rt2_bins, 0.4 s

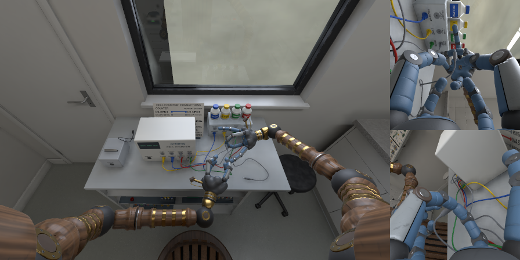R 637 -178 1000, -14 96 -22, 3 -22 -97, 0, tips 0 -7 163, 116 0 176, 0 7 163, -117 0 176. L 520 -138 999, 94 -34 1, 24 67 70, 57, tips 0 38 178, 38 0 179, 0 -38 179, -38 0 179. Base. Head 0 50. Camera 113 -2 1755, 64 0 -77, 0 -100 0

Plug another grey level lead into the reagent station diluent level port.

0 128 128 127 128 128 128 255 128 121 135 123 128 130 128 138 139 133 128 130 133 126 124 116 127 129 181 128 128 128 128 128 128 128 128 128 128 128 128 128 128 128 128 128
